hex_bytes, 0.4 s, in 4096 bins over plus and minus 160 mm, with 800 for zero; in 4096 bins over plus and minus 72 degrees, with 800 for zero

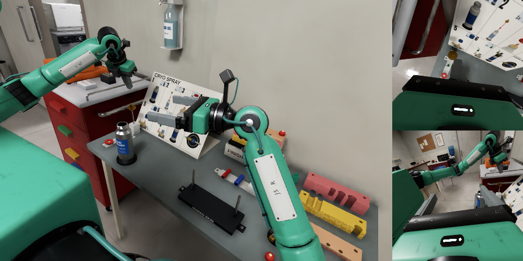R -58 229 467, -92 7 38, 38 3 92, 110. L -267 333 872, 15 93 35, 92 0 -39, 0. Base. Camera 591, 4 53 85, 100 -7 0

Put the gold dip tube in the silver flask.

8008028038008008000007367818EE80D7FF7E6B7D800800800
